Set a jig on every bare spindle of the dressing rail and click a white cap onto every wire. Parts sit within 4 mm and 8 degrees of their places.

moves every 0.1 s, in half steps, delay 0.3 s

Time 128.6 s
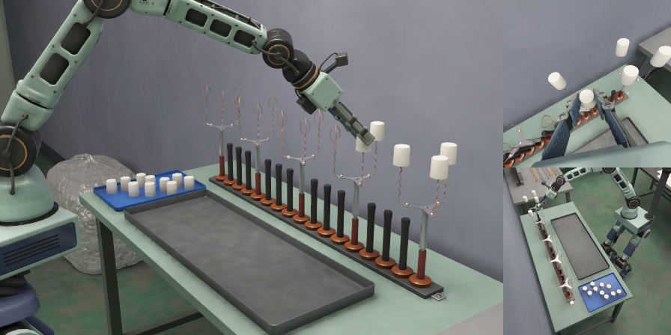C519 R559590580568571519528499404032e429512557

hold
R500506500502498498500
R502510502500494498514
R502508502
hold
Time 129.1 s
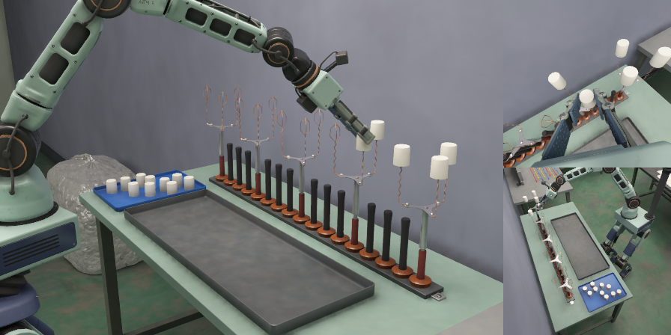C519 R559589580568571519528499404032e429512557

R498500498
hold
hold
hold
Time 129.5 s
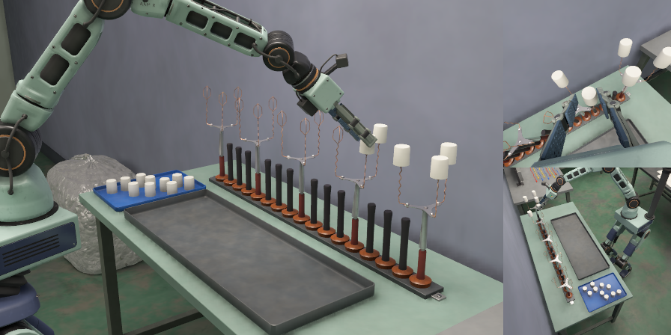C519 R559591581568571521530499405046e430512555

R490486498
R476470496
R451456504500496500500
R432458521500492502500
R424480544500488502500
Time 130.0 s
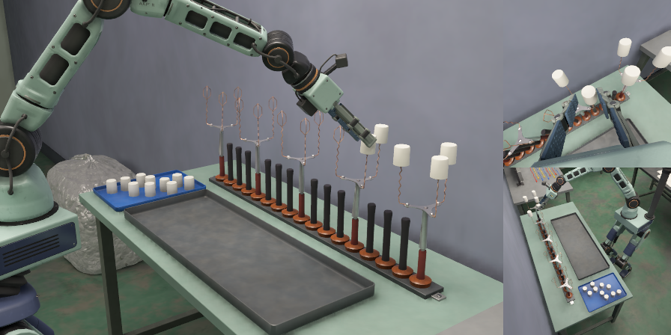C519 R559590580568571521530499405046e429511555

R422508566498484502500
R427526575498482502500
R432532578498482502500
R437538577498482502500
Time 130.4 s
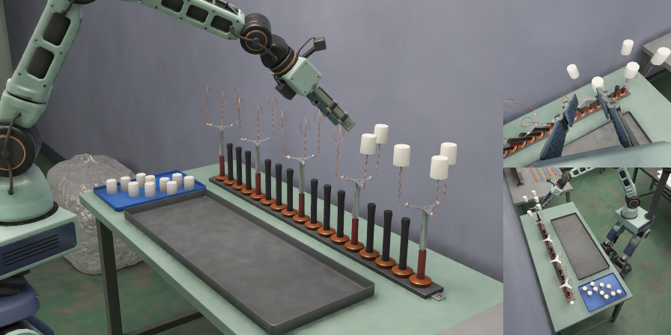C519 R545582585566571524535499407046e417504554

R438540579500482502497
R438542579500482502500
R438542579500482502500
R438542579500482502500
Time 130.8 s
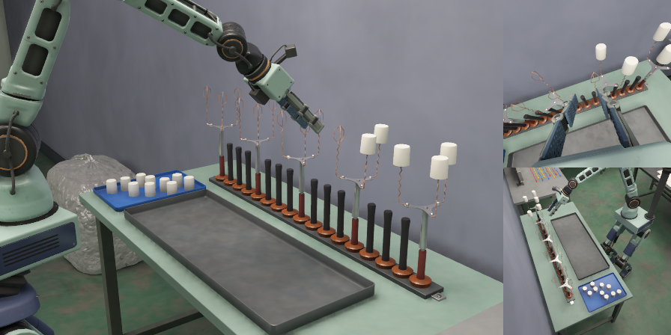C519 R530589602562572532548497412046e411501555

R438542577498480502500
R436542579498480502500
R434540578500480502500
R435536576500478502500
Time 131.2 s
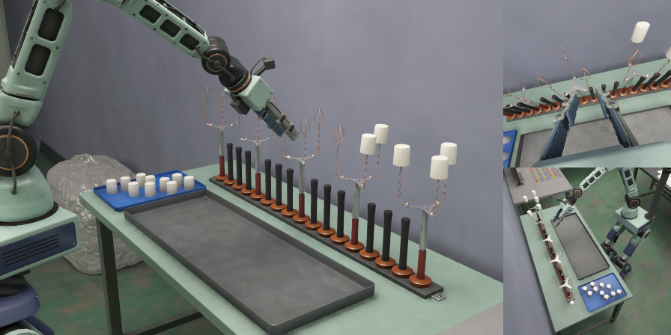C519 R517598619557572539559497419043e411501557

R433536574500478502500
R431536576502476502500
R429534575502476500500
R427534573502476500500
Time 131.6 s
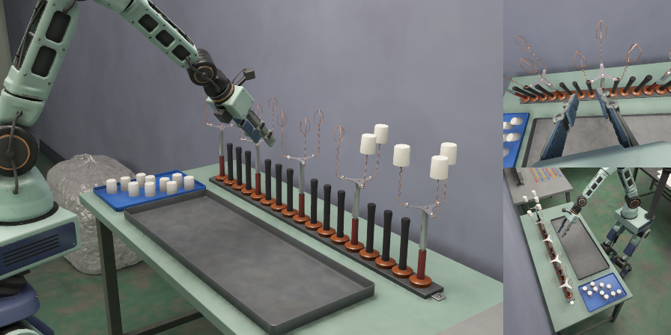C519 R502607637549573547571497430043e413503561

R425532575502474500500
R427530571502474502500
R423528570502474502500
R421526570502472500500
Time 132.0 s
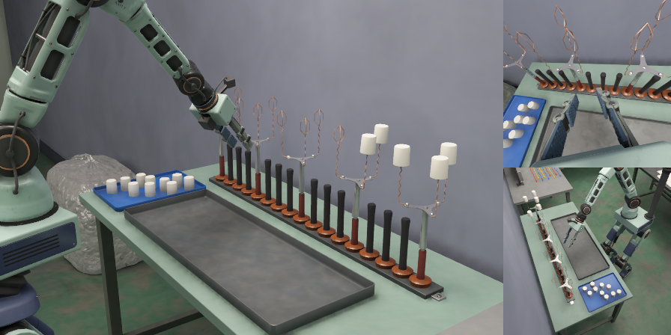C519 R487615653540573555582497443043e418506564

R421526570502472500500
R422526568502472500500
R420526568504472501500
R420530566504472503500
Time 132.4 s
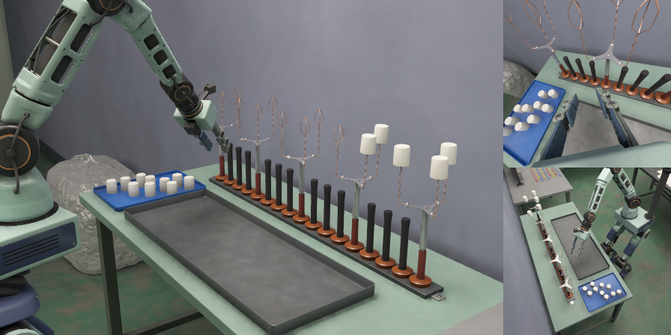C519 R470622669528573562592498461043e424510568

R424534564502472502500
R424540564502472500500
R427548561504474501500
R439560551504478501500
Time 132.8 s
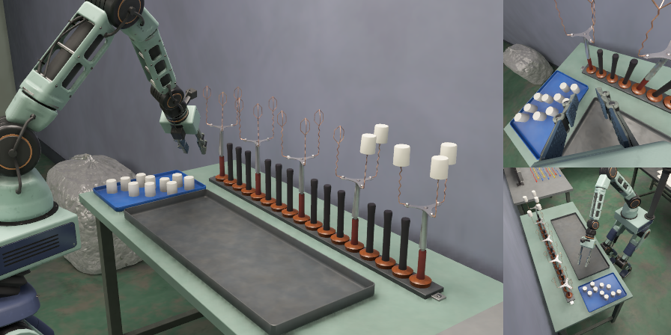C519 R453628685513572568598499481043e430517575

R455568537502484500500
R474558522502490500500
R491538507
R500516498
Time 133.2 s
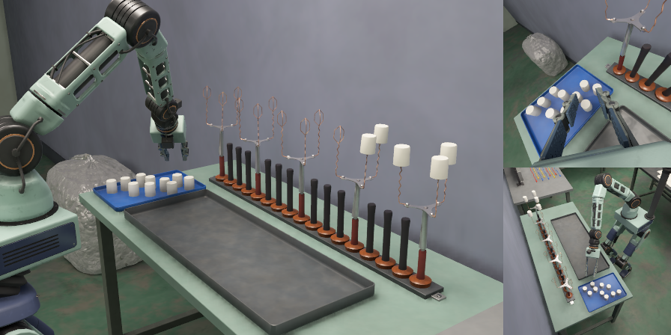C519 R438639698500571570600500501043e436529585

hold
R500500498
hold
hold
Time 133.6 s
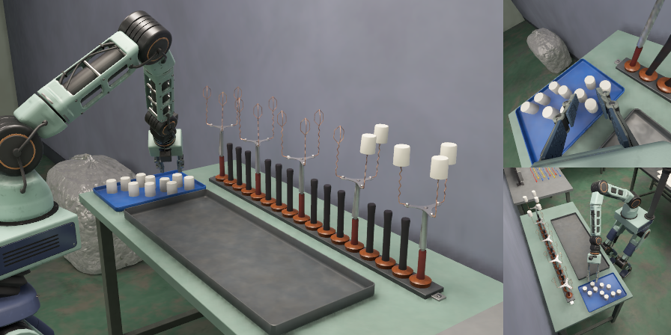C519 R434648701497571571600500505043e440537589

hold
R500514500
R500528500
R500540500e517534509
R500544500500502500500e517536509
R500540500e515534509
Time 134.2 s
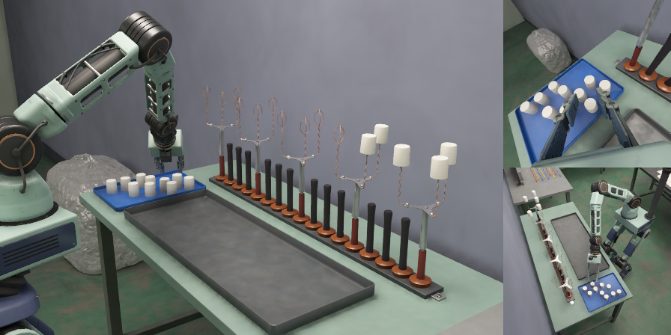C519 R434649701497571571600500505043e440538589

R500532500
R502524500
R500520500
hold
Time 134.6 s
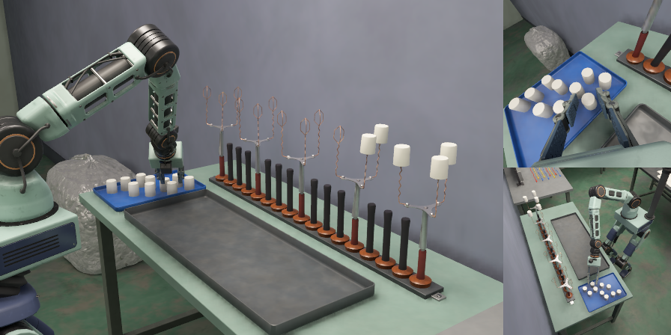C519 R434658701497571571600500504043e444545591

hold
hold
R500500500500500500460
R500500500500500500460
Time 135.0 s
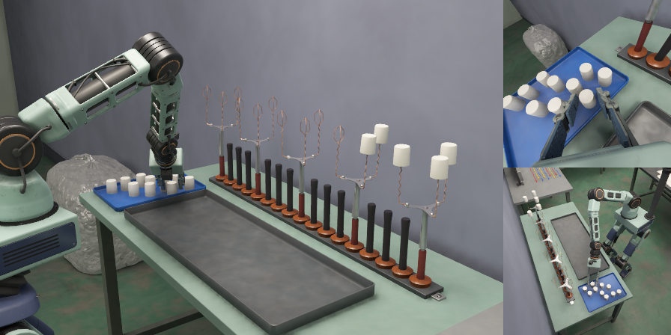C519 R434662701497571571600500504043e445549592

R500500500500500500460
R500500500500500500464
hold
hold
